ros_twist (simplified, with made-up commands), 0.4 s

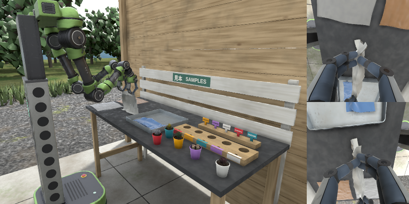R 552 -83 987, 0 0 -100, -100 0 0, 0, tips 0 -3 140, 12 5 144, -12 5 144. L 548 84 986, -1 1 -100, 100 1 -1, 0, tips 0 7 142, 12 -9 144, -12 -8 144. Base. Camera -247 -1469 1320, 57 78 -25, 81 -59 -1

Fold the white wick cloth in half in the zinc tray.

right_twist: {linear: {x: 0.069, y: -0.001, z: 0.068}, angular: {x: 0.00, y: -0.04, z: 0.00}}
right_gripper: {position: 0.000}
right_thumb: {thumb_x: 0.000, thumb_y: 0.000, thumb_z: 0.000}
right_index: {index_x: 0.000, index_y: 0.000, index_z: 0.000}
right_middle: {middle_x: 0.000, middle_y: 0.000, middle_z: 0.000}
left_twist: {linear: {x: 0.068, y: 0.001, z: 0.071}, angular: {x: 0.00, y: -0.06, z: 0.00}}
left_gripper: {position: 0.000}
left_thumb: {thumb_x: 0.000, thumb_y: 0.000, thumb_z: 0.000}
left_index: {index_x: 0.000, index_y: 0.000, index_z: 0.000}
left_middle: {middle_x: 0.000, middle_y: 0.000, middle_z: 0.000}
cmd_vel: {linear: {x: 0.000, y: 0.000}, angular: {z: 0.000}}
